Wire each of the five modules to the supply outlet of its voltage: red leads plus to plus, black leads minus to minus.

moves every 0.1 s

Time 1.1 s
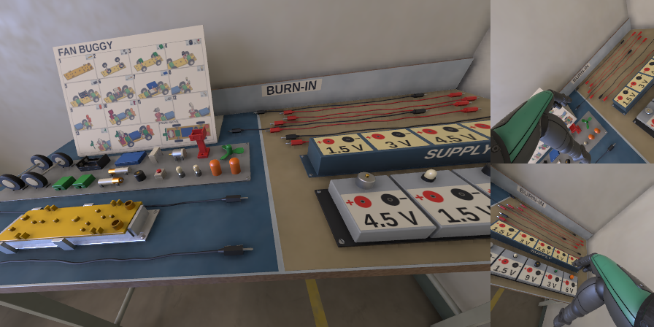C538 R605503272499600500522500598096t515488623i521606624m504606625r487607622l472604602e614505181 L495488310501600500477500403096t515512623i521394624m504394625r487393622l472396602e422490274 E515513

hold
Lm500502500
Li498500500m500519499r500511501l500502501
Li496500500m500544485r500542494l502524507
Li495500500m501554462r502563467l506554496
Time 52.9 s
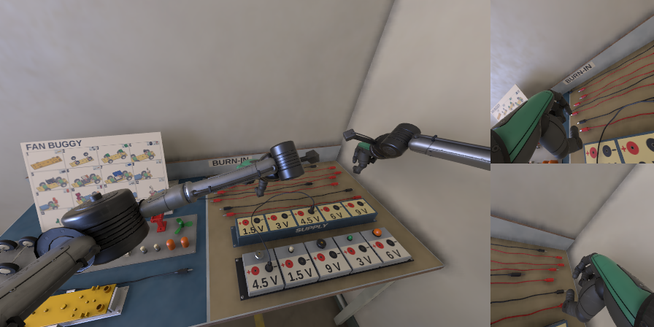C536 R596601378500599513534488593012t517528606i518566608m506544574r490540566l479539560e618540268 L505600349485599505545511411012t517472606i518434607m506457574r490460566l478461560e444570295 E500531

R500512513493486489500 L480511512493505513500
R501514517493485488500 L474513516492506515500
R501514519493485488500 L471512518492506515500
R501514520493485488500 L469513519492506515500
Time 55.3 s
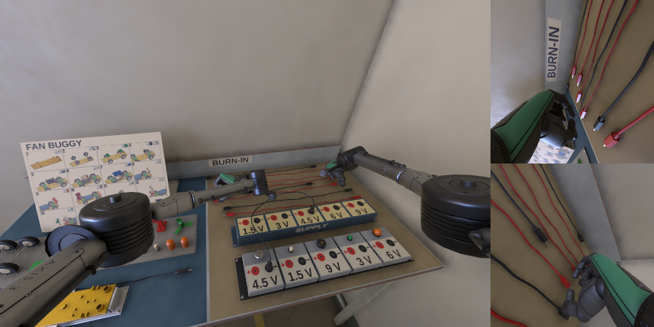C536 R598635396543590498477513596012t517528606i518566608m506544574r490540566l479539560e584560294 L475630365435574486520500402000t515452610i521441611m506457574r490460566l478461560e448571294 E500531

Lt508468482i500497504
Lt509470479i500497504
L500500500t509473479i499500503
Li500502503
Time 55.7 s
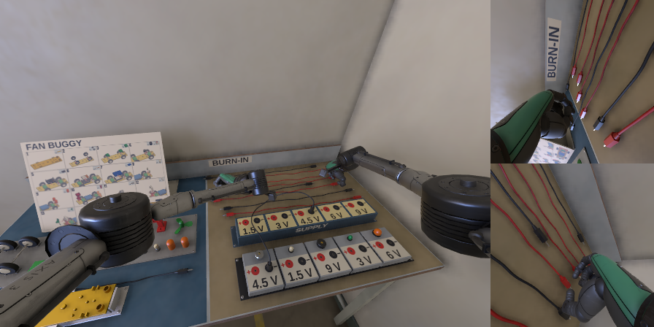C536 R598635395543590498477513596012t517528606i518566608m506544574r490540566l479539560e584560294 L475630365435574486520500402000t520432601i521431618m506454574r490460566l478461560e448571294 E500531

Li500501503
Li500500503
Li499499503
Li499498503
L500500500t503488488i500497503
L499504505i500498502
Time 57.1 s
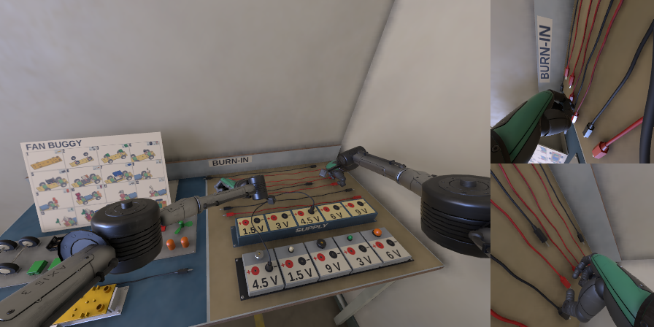C536 R598635396543590498477513596012t517528606i518566608m506544574r490540566l479539560e584560294 L475636366434574487520500402000t524422595i521415626m506457574r490460566l479461560e451574293 E500531

L502501487
L502501487
L502500487
L501494493
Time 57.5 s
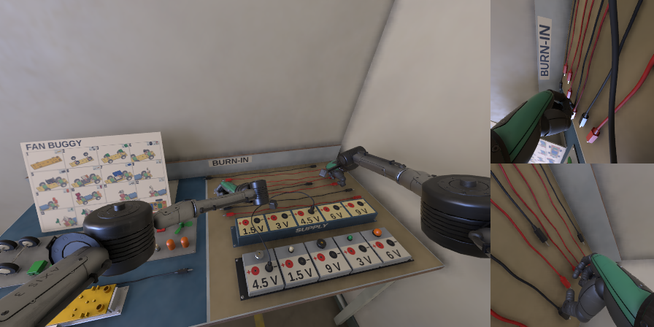C536 R598635395543590498477513596012t517528606i518566608m506544574r490540566l479539560e584560294 L476636361434574487520500402000t524421595i521414626m506457574r490460566l479461560e448575292 E500531

L500486501
L498477512
L496475518e503484507
L497482515
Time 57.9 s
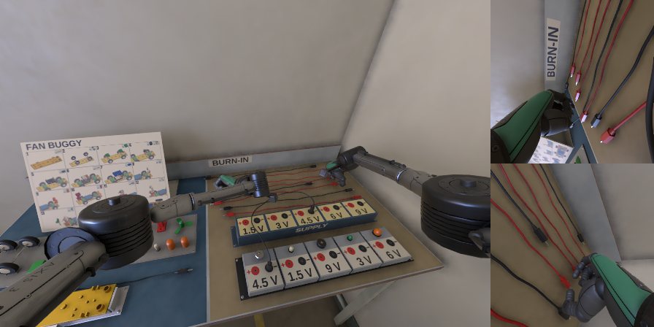C536 R598635396543590498477513596012t517528606i518566608m506544574r490540566l479539560e584560294 L476629364435574487520500402000t524421595i521415625m506457574r490460566l479461560e448571294 E500531

L499491507
L500498501
hold
hold
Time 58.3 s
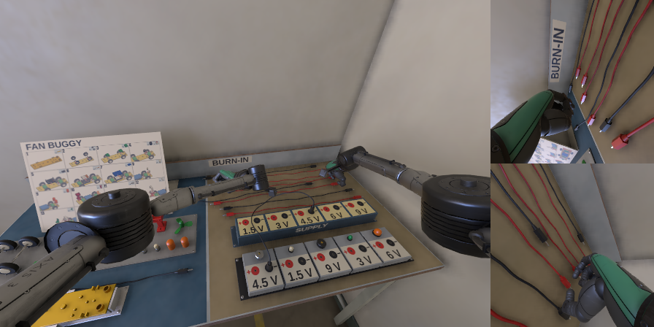C536 R598635395543590498477513596012t517528606i518566608m506544574r490540566l479539560e584560294 L475627366435574486520500402000t524421595i521415625m506457574r490460566l479461560e448569295 E500531

L492501493501500495500
L483503486502501491500
L473508479503500488500
L470512476502500488500
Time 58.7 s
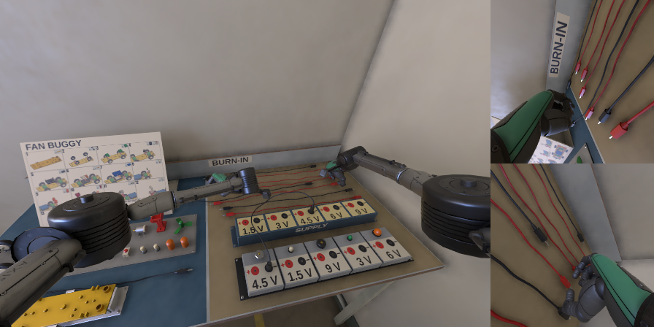C536 R598635395543590498477513596012t517528606i518566608m506544574r490540566l479539560e583560294 L470628361442581489519501402000t524421595i521415625m506457574r490460566l479461560e434571293 E500531

L476515480
L487516487500500497500
L496515494
L499512500
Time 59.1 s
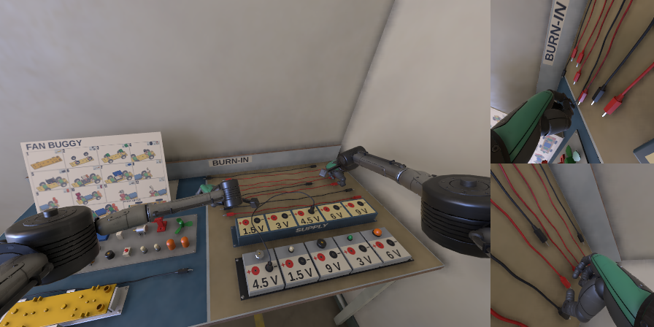C536 R598635396543590498477513596012t517528606i518566608m506544574r490540566l479539560e584560294 L464635355448585490519500402000t524421595i521415625m506457574r490460566l479461560e424575289 E500531

L501506508
L504502516
L508500521i500512500e520495508
L512500522i500515499
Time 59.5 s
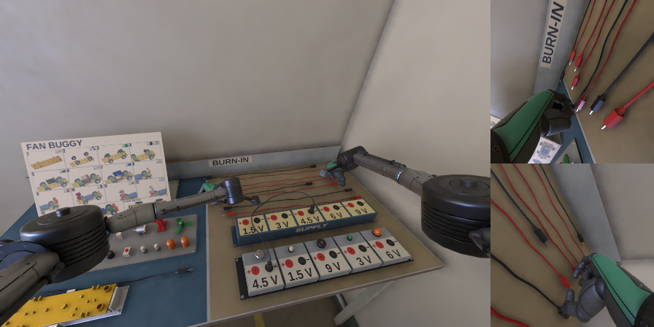C536 R599635396543590498477513597012t517528606i518566608m506544574r490540566l479539560e584560294 L465636361448585490519500402000t524422595i521417625m506457574r490460566l479461560e429575291 E500531

L515500519
L518500513500500500500
L519500508
L519499504i500513499
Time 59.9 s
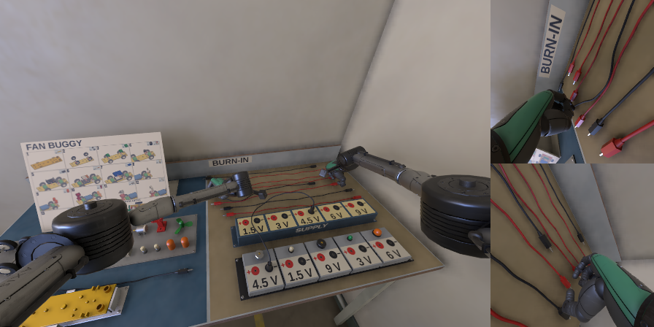C536 R599635396543590498477513597012t517528606i518566608m506544574r490540566l479539560e583560294 L471636366448585490520500402000t524423596i521419625m506457574r490460566l479461560e439574293 E500531

L514494499
L507488494i500514499
L500482490501500496500
L497480488501500493500
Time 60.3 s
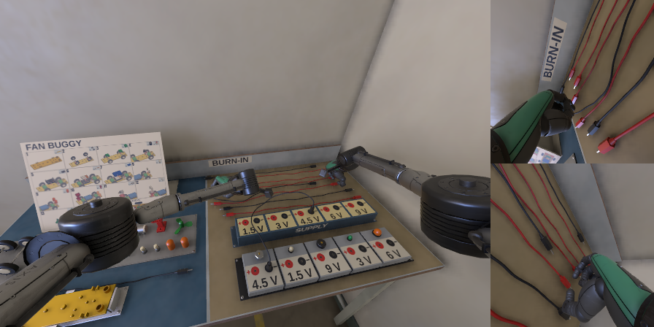C536 R598635395543590498477513596012t517528606i518566608m506544574r490540566l479539560e583560294 L475632365449586490519500402000t524423596i521419625m506457574r490460566l479461560e439573293 E500531

L496485492501500494500
L498493496
hold
hold
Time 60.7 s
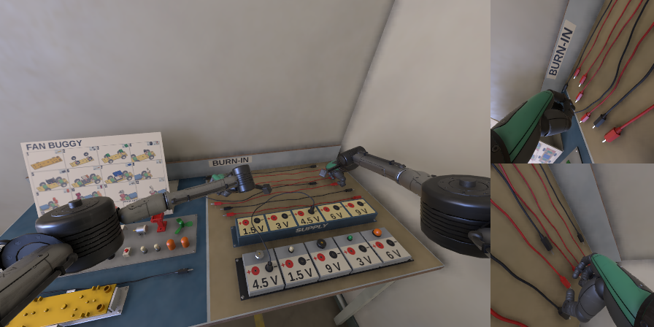C536 R599635396543590498477513597012t517528606i518566608m506544574r490540566l479539560e583560294 L475628363454588491519500402000t524423596i521419625m506457574r490460566l479461560e434572292 E500531

hold
hold
hold
hold
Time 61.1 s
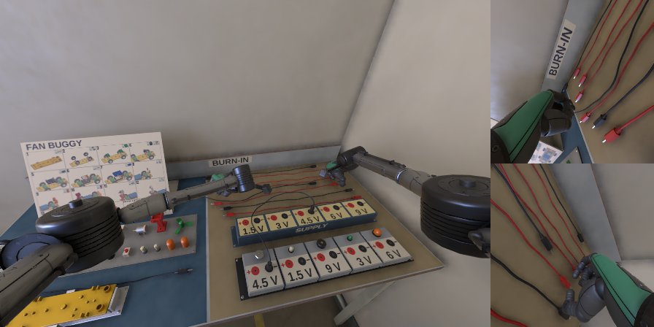C536 R599635396543590498477513596012t517528606i518566608m506544574r490540566l479539560e584560294 L475628363454588491519500402000t524423596i521419625m506457574r490460566l479461560e434572292 E500531

L505506496500500503500
L510512492499500505500
L510516491499500505500
L506515494499500504500e512503500
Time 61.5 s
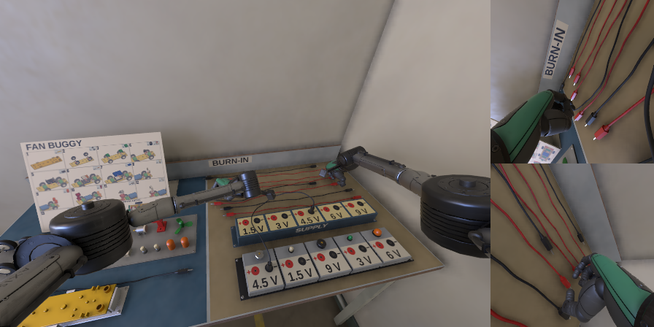C536 R598635396543590498477513596012t517528606i518566608m506544574r490540566l479539560e583560294 L477632361450586490519500402000t524423596i521419625m506457574r490460566l479461560e438574292 E500531

L503513497
L501509499
hold
L500502500
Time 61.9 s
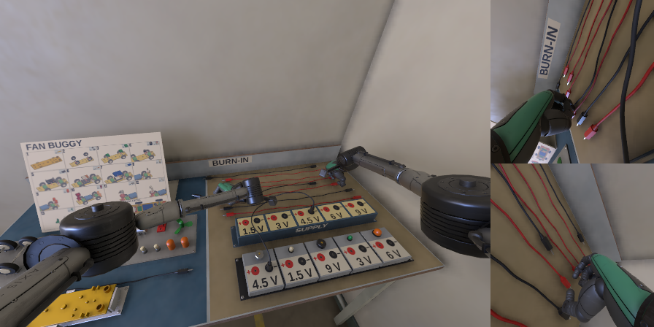C536 R598635396543590498477513597012t517528606i518566608m506544574r490540566l479539560e583560294 L478636360448585490519500402000t524423596i521420625m506457574r490460566l479461560e440575292 E500531

hold
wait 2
L498501504
L496501509
L494501515t501493491
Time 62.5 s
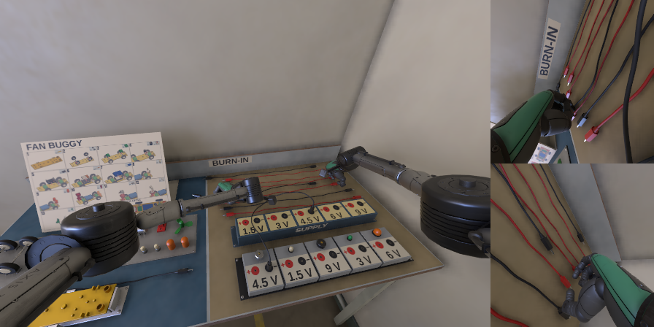C536 R598635396543590498477513597012t517528606i518566608m506544574r490540566l479539560e583560294 L478636362448585490519500402000t524423596i521421625m506457574r490460566l479461560e441575292 E500531

L493500518
L492500520
L492500519500500500500
L494501514
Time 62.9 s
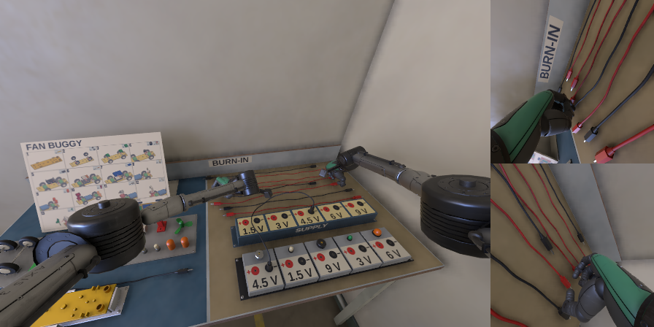C536 R598635396543590498477513596012t517528606i518566608m506544574r490540566l479539560e583560294 L475636368448585490519500402000t524424596i521421625m506457574r490460566l479461560e444574293 E500531

L497500508i500513499
L498495501
L500489496
L500482490
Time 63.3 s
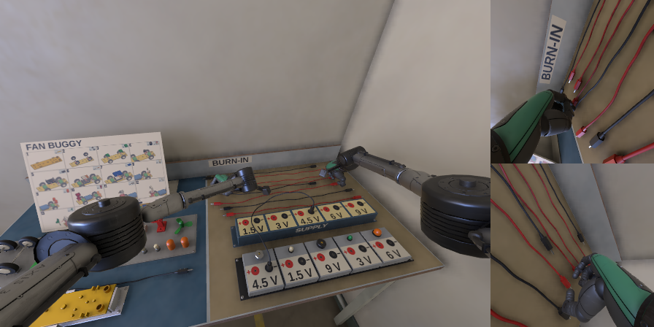C536 R598635395543590498477513596012t517528606i518566608m506544574r490540566l479539560e583560294 L474635370448585490519500402000t524424596i522421625m506457574r490460566l479461560e443573293 E500531

L501479487
L500485490
L500493495
hold
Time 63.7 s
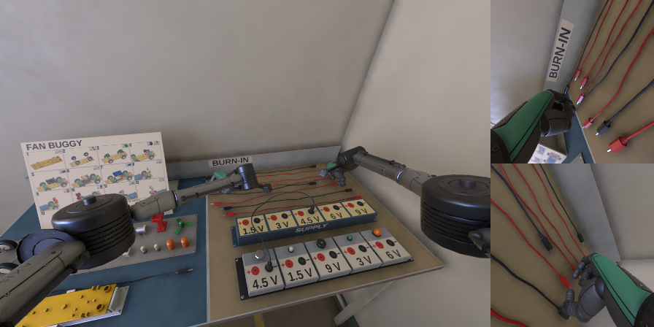C536 R599635396543590498477513597012t517528606i518566608m506544574r490540566l479539560e583560294 L474629366448585490519501402000t524424596i522421625m506457574r490460566l479461560e439572294 E500531

hold
hold
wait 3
L501500499
hold
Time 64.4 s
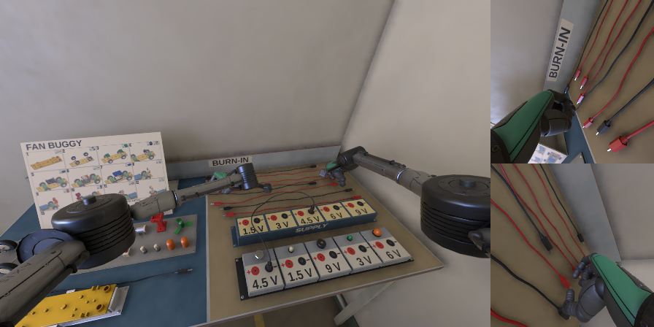C536 R598635396543590498477513596012t517528606i518566608m506544574r490540566l479539560e583560294 L474629366448585490519500402000t524424596i522421625m506457574r490460566l479461560e439572293 E500531

hold
L500499500
hold
R500499500 L500498500t499505500i496499498
R500493500 L500493500t495535510i493498486e498494502
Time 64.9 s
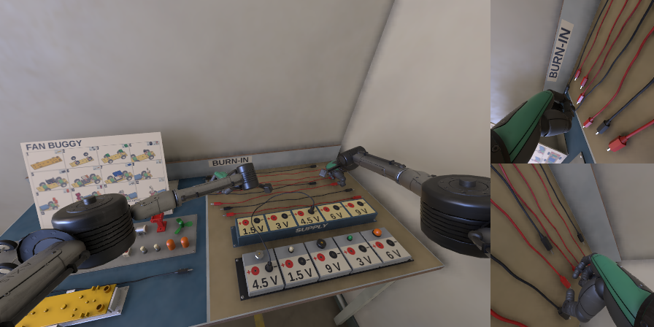C536 R599635396543590498477513596012t517528606i518566608m506544574r490540566l479539560e583560294 L474628366448585490519500402000t524425596i521421624m506457574r490460566l479461560e439572293 E500531

R500486500 L500487500t493548510i495502483
R500479499 L499481500t495539507i499504487
R499475499 L499478499499500499500i501508496
R500468500e513478497 L499472499499500498500
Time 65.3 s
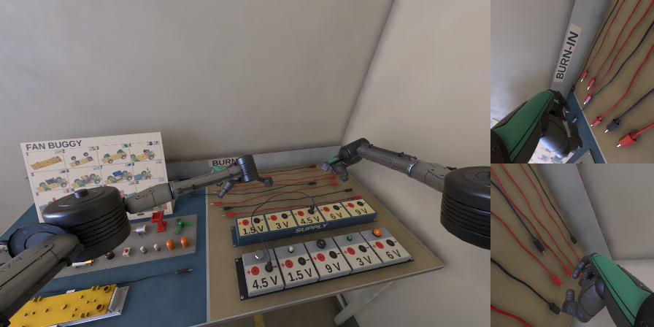C536 R598626395543590498477513596012t517528606i518566608m506544574r490540566l479539560e588555293 L474621366449585490519499402014t518471606i517428608m506457574r490460566l478461560e437568295 E500531

R500461501e512475497 L499468499498501497500i500505500
R500452500e513474496 L497464500497502496500i500503500
R499454500e510477495 L495469499496502495500t500496499i501504498m500500499r500500499l500500499
R499485500 L495495498495502494500t499500500i500502500m500500501r500501500
